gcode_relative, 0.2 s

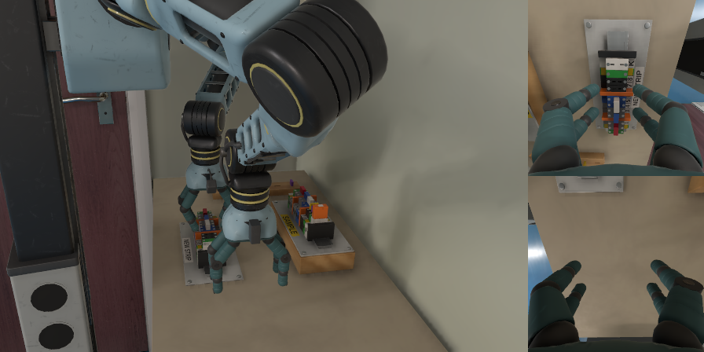R 207 -231 97, 0 0 -100, 99 -15 0, 92, tips 19 -54 131, 19 54 131, -19 54 131, -19 -53 131. L 199 4 83, 2 1 -100, -99 14 -2, 43, tips 18 30 131, 19 -30 132, -19 -33 130, -19 33 130. Base. Camera -5 -832 542, 34 86 -39, 94 -35 3

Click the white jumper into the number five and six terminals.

T1 G91 G1 X0.0 Y0.0 Z0.0 A0.0 B0.0 C0.0 S91.9
T2 G91 G1 X-0.4 Y-0.2 Z4.3 A-0.3 B0.7 C0.0 S42.4
T2 M100 (middle) 0.0 3.5 0.6
T2 M100 (ring) 0.0 -3.3 0.6
